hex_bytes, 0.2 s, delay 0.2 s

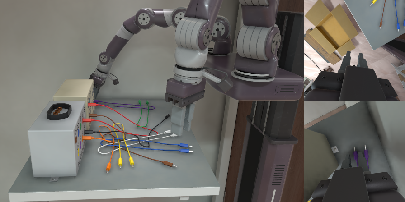R -287 477 1340, -35 94 5, 12 0 99, 25. L 81 286 604, -4 100 4, 64 0 77, 25. Base. Camera 524, 1 34 94, 100 -4 0

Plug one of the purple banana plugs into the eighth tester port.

7C280785F800800800BC4800800800800800800BC4800800800
